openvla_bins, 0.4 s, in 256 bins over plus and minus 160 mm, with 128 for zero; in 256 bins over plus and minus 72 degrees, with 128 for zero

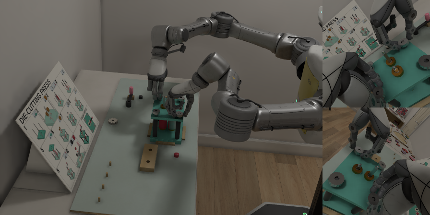R -9 -51 1673, -5 85 52, -18 51 -84, 23, tips 15 31 135, 26 72 136, 7 69 136, -11 44 71. L 66 18 1569, -4 86 51, 100 7 -4, 23, tips 15 -29 135, 26 -68 136, 6 -68 136, -11 -43 71. Base. Camera 958, 5 -86 -51

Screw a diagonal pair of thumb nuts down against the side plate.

129 129 127 124 193 166 12 130 144 124 127 120 126 128 124 126 128 128 126 128 129 127 125 193 167 13 129 118 124 127 134 126 128 134 125 128 128 124 128 128 128
